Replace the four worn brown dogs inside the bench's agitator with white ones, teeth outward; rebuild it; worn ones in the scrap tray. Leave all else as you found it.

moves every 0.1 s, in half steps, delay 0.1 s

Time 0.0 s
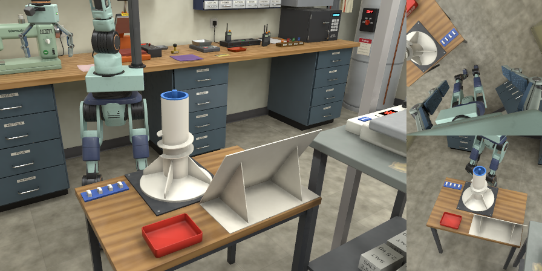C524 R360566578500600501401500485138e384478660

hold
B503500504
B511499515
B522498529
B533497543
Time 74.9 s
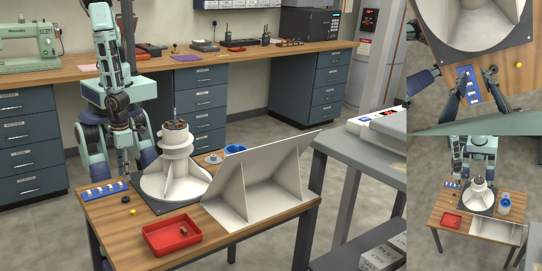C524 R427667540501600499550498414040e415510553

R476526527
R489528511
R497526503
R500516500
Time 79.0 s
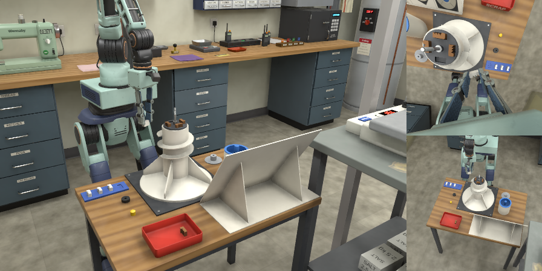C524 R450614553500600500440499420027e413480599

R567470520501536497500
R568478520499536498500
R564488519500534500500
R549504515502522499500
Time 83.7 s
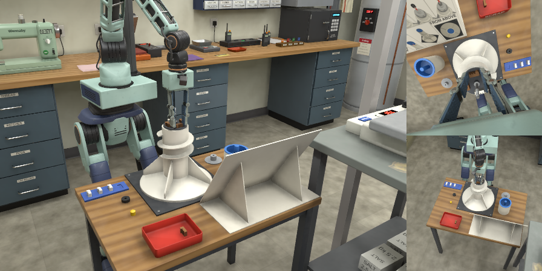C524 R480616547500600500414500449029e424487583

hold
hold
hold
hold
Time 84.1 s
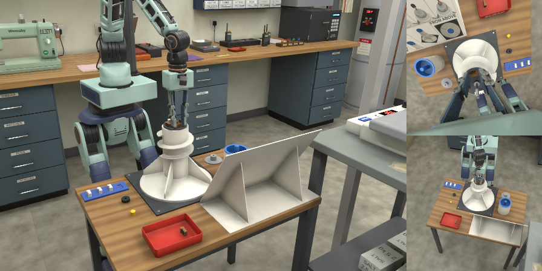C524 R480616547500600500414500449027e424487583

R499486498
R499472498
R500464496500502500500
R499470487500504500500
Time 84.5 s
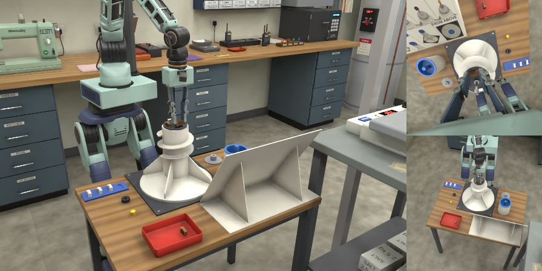C524 R480611547500600500414500449027e423486585

R499486466500512500500
R500504446500522500500
R500520435500530500500
R500526431498536501500
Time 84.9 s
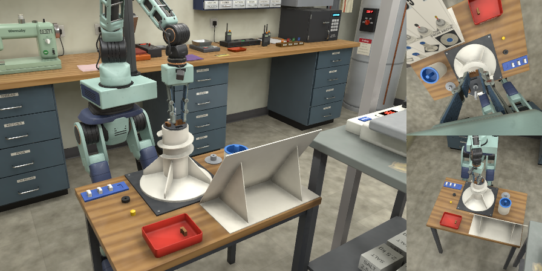C524 R480610538500600500408500460027e423487583

R499528429497538499500
R501528433497536497500
R501530433497536499500
R501532433497536499500
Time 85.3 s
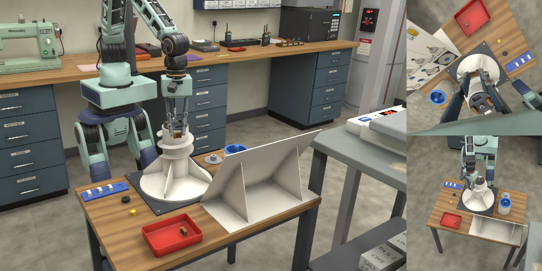C524 R480616523501600499401500487027e427493574

R501534433497536499500
R500534435497538497500
R500538435497538497500e511542459
R500538437497536499500
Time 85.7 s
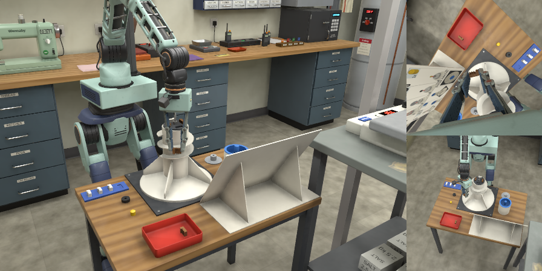C524 R480624509501600498401501516027e431502565

R500540437499536498500
R500542437498536496500
R499544440497536497500
R500544442497536499500
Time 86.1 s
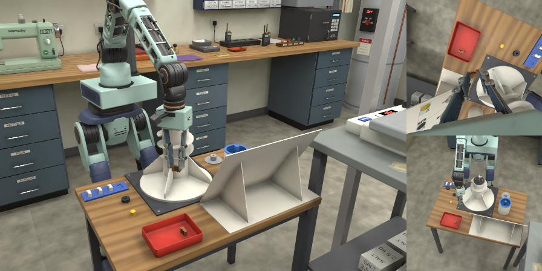C524 R480633495502600498409502542027e435513556

R501548444497536499500
R500550446497536497500
R499552451497536497500
R500556452498538496500
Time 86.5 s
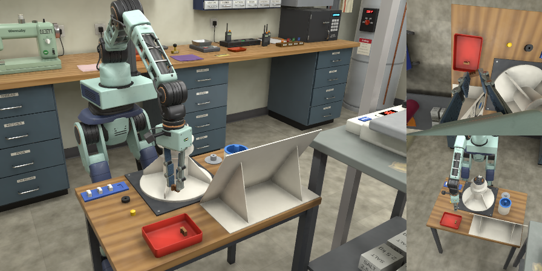C524 R481643483502600497425504566027e439525549

R500562457499536498500
R500564463497534499500
R502568473497532497500
R502566484497524497500
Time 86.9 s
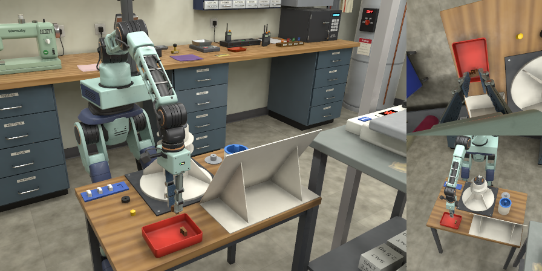C524 R481657474502600496446504584027e443541543

R501552493497512499500
R501536497
R500518500500500500500
hold
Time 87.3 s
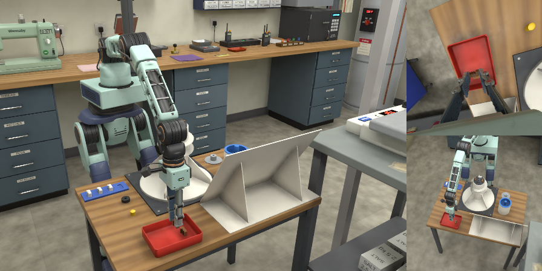C524 R481668472502600495453505588027e444550542

hold
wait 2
R498512501
R498524501
R498534501
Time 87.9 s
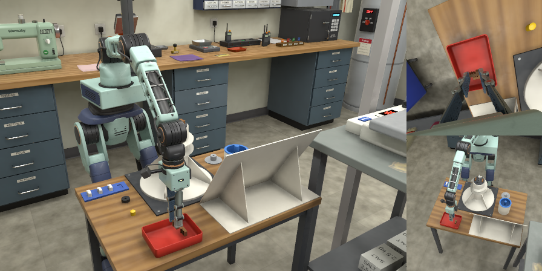C524 R481669473502600495453505588027e444551541

R500534500
R501530502
R502520499
R500510500
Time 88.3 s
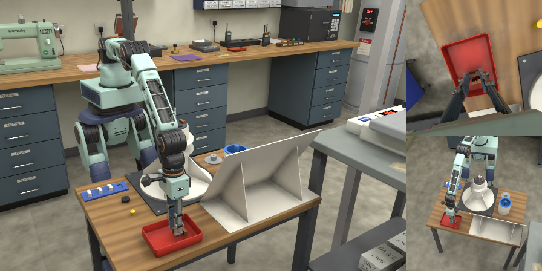C524 R481676473502600496453505588027e445557541

hold
hold
R500500500500500500513
hold
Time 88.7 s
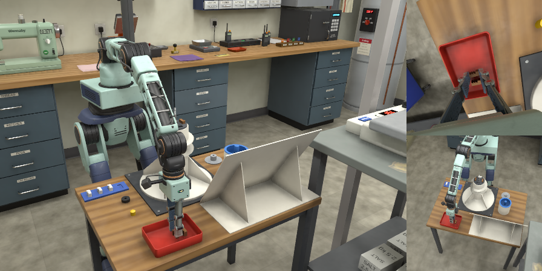C524 R481677473502600495453505588027e445558541

hold
hold
hold
hold
R500484500
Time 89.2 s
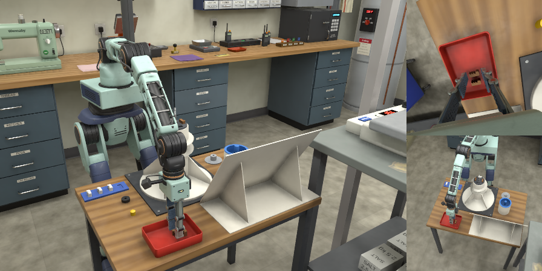C524 R481677473502600495453505588040e445558541

R500468500
R498462501
R493464505
R477474522
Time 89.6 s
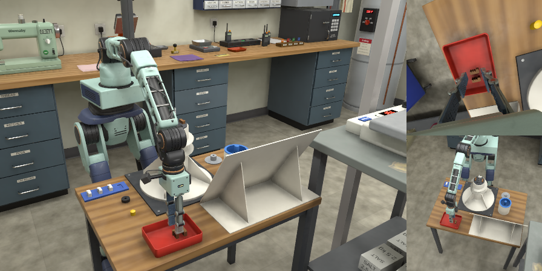C524 R481672473502600495453505588040e445553541

R457482543e474432504
R439490562
R426494573503500501500
R422496579
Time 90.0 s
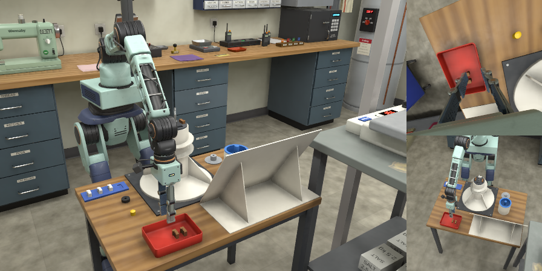C524 R472667481502600495453506588040e440539543

R417498583505498502500
R419498583
R419500583
R420502580503498501500
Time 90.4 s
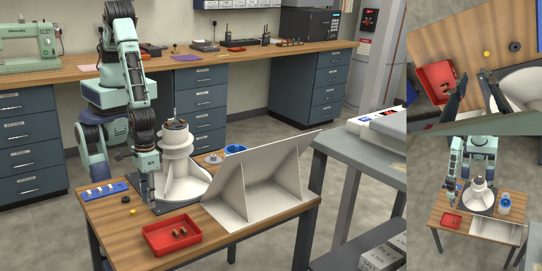C524 R454667498502600496452504587040e432524547

R418502581505498502500
R420502580
R422502579
R421504582503498501500
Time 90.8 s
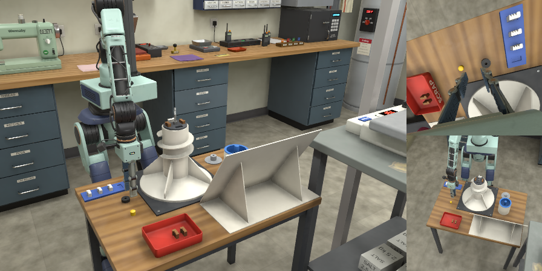C524 R437667516501600498451503587040e424516550

R422506579
R428508572503498503500
R436508565
R455512544503500501500
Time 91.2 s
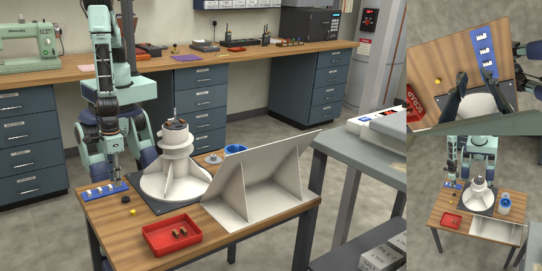C524 R420668533501600499449501586040e415512551

R474516526
R489522511
R497524503
R500514500
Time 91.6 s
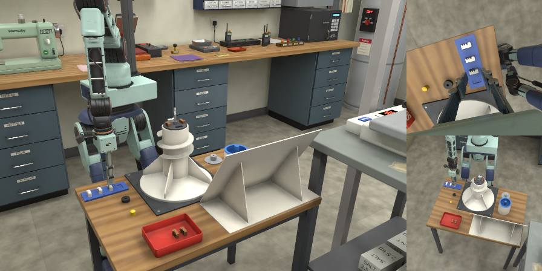C524 R413672539500600500449501586040e411514549

R500504500
R500500500
hold
R500502500
R504508498
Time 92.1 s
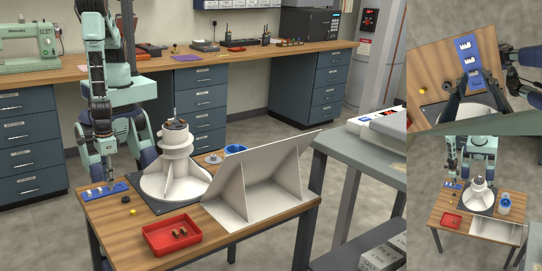C524 R413673539500600500449500586040e412516548

R506514498
R504518498
R502518499
hold
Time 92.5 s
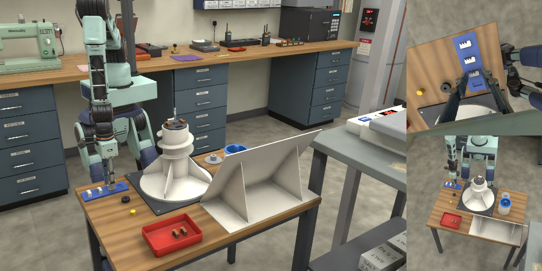C524 R414677539500600500449500586040e413518547

R499502498
hold
hold
R501500502500500500475
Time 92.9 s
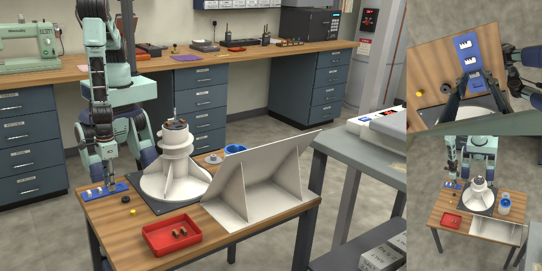C524 R414677539500600500450500586040e413520546

hold
hold
hold
hold
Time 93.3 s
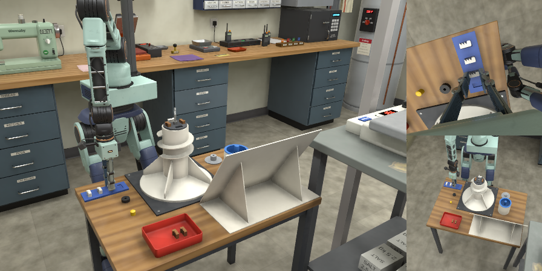C524 R414677539500600500450500586027e413520546

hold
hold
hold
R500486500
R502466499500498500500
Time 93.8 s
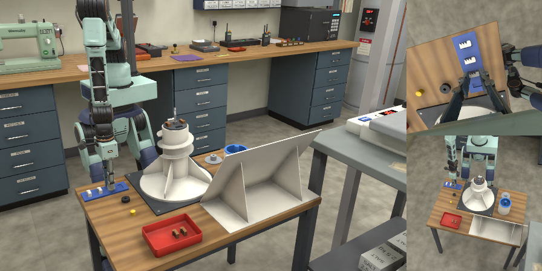C524 R414677539500600500450500586027e413520546

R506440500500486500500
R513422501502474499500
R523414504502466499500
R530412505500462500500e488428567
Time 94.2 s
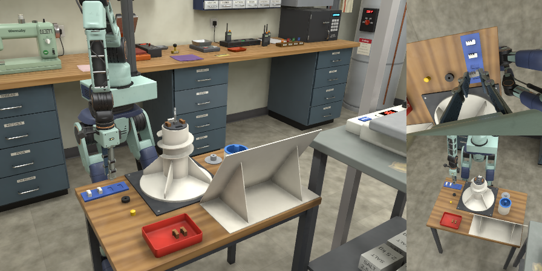C524 R416663539500600500439500579027e412509554

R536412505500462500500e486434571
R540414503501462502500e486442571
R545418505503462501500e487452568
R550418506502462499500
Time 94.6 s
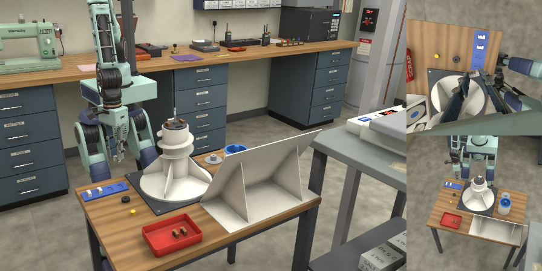C524 R424644540499600499418500558028e410494569

R554422506502462499500
R556424505502460499500
R561426506502462499500
R561428506501462497500
